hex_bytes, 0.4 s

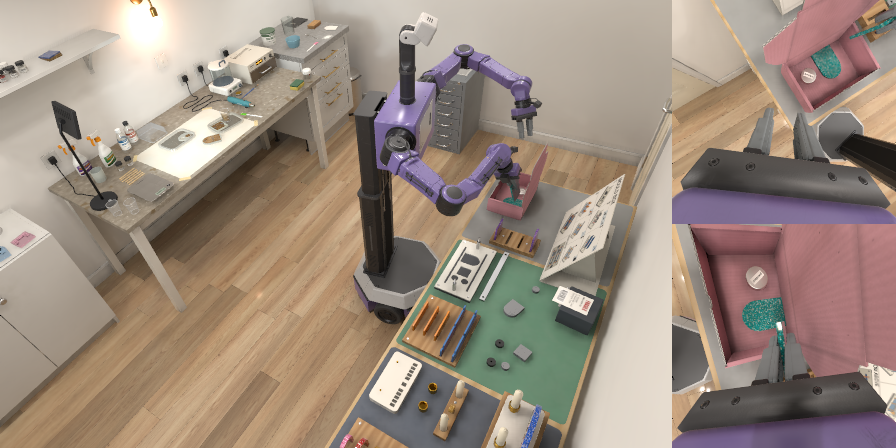R 606 1308 1480, 45 89 6, 78 -36 -51, 10. L 718 1242 1748, 11 89 -44, -97 0 -25, 30. Base. Camera 1461, -8 70 71, 99 11 0

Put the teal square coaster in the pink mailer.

8BD75DB9D75780D7D3FFF800800800800800800AE2800800800
